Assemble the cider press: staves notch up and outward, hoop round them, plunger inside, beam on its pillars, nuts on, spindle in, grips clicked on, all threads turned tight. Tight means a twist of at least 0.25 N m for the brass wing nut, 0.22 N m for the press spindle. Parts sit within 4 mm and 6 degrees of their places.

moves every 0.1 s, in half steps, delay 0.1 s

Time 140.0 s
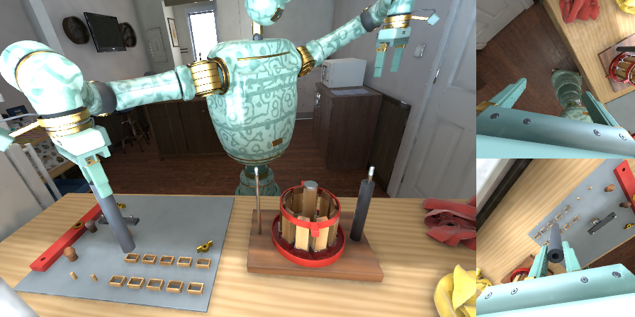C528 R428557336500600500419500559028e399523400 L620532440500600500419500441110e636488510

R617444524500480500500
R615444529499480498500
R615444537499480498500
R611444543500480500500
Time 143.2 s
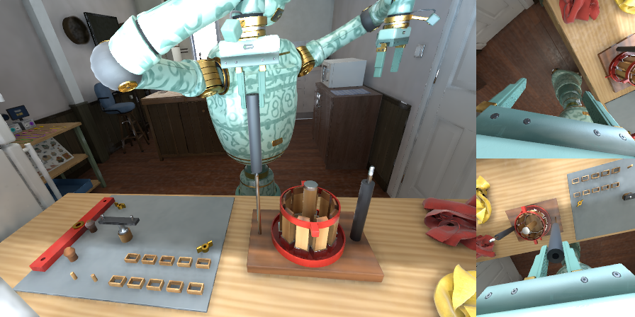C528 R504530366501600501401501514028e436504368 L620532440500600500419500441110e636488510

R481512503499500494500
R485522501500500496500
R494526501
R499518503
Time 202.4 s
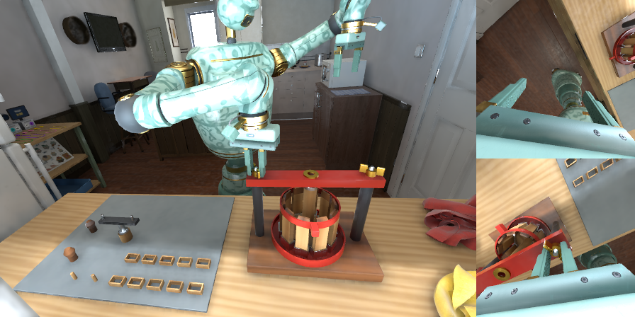C528 R504574366501600499409501542021e432531379 L596532460500600500420500440110e611488530

R498498501500508500500
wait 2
R496498502500508500517
hold
R498498501500506500500
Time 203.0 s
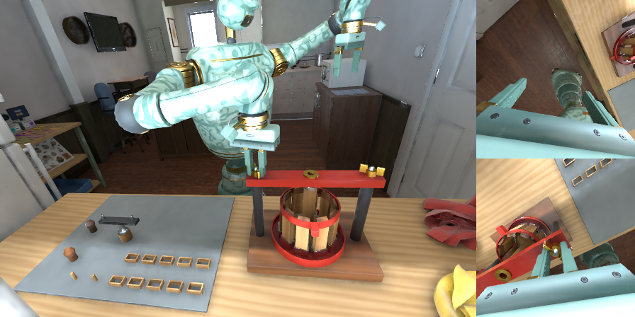C528 R503574367501600499411501545037e432531379 L596532460500600500420500440110e611488530

R500500500
R500498500
R500482500
R498458501
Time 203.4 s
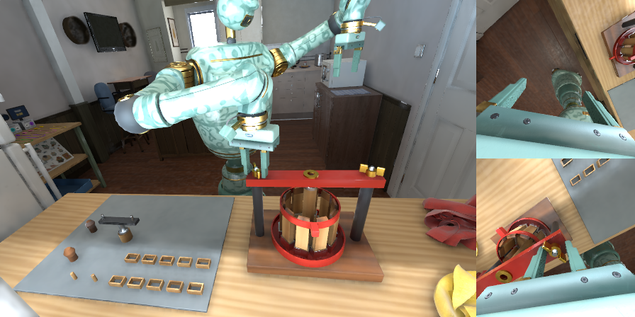C528 R503574366501600499411501546038e432531379 L596532460500600500420500440110e611488530

R490430503500504500500
R475414504500508500503
R445438507500518500500
R413476510501528502500
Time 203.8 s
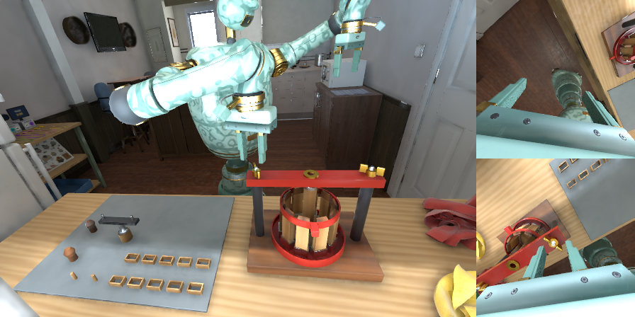C528 R500559367501600499413502550041e427523379 L596532460500600500420500440110e611488530

R390514511501534502500
R383538510501538502500
R384554512501538502500
R387562513501536502500
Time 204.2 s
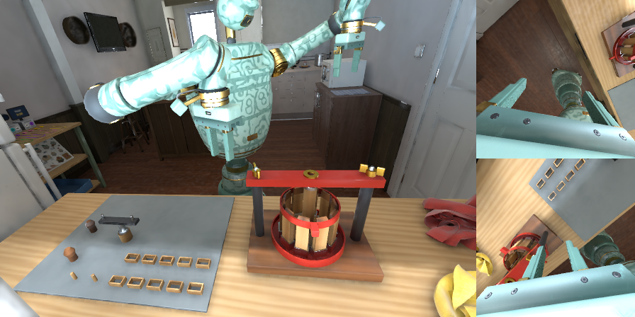C528 R480562369501600499427501568041e411525384 L596532460500600500420500440110e611488530

R388564512501536502500
R390564511501536502500
R391564513500534500500
R389564513500536500500
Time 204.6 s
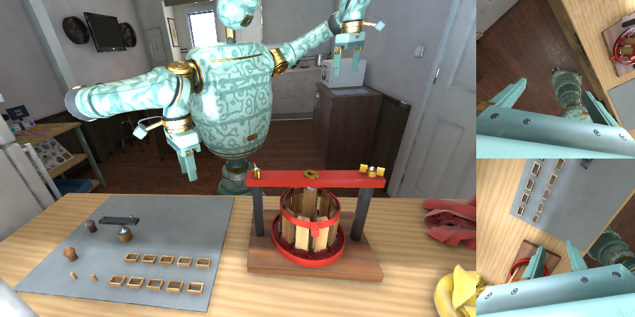C528 R453577371500600500450500587041e385522403 L596532460500600500420500440110e611488530

R388562512501536502500
R388558512501536502500
R386554511500538500500
R386550511500538500500
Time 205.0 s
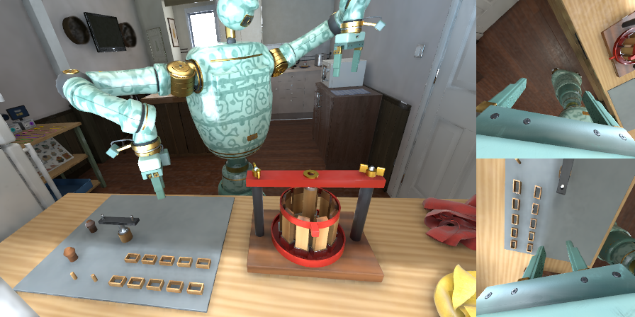C528 R432589373500600500472500596041e377515415 L596532460500600500420500440110e611488530

R384550512500538500500
R388548512500536500500
R401540510500532500500
R418530507498526501500e490498528
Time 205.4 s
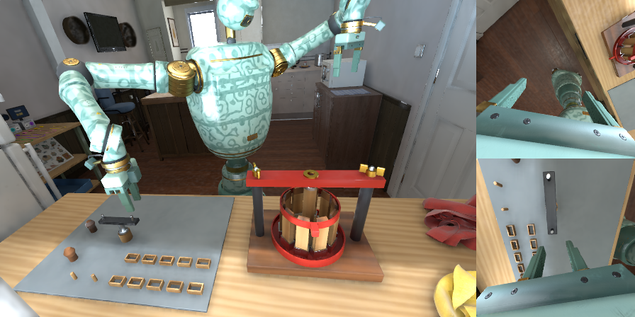C528 R408600376500600501499499600041e372508427 L596532460500600499420500440110e611488530

R444520505499518503500
R468512503501510502500
R485506501
R496502502500502500500
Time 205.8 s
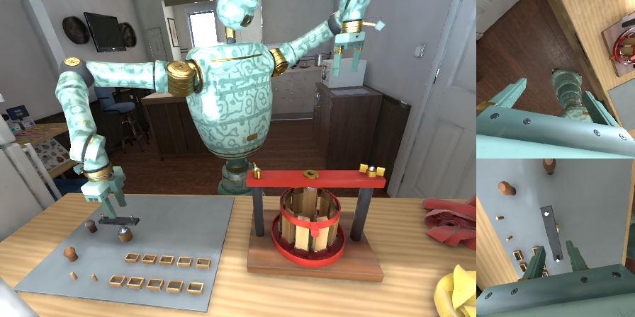C528 R394605377500600501514499599041e370508431 L596532460500600500420500440110e611488530

hold
hold
hold
hold
hold
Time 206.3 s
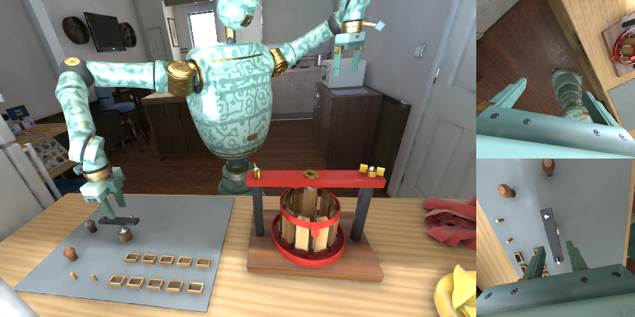C528 R394606377500600500515500599041e370508431 L596532460500600500420500440110e611488530

R502498499
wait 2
R501500502
hold
R497506499
R491518496
